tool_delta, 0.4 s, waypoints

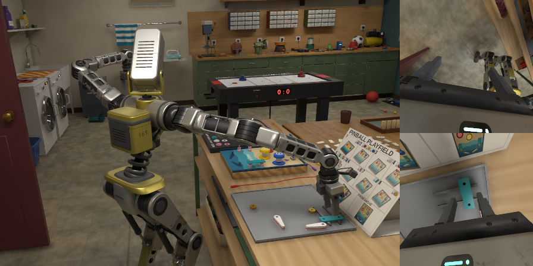R 467 684 1113, 17 98 3, 16 0 -99, 47. L -414 389 1955, 0 100 0, 76 0 -66, 110. Base. Camera 748, -1 32 95, 100 3 0

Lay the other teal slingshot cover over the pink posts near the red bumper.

R495500530500500501500 L500500500 B500500500
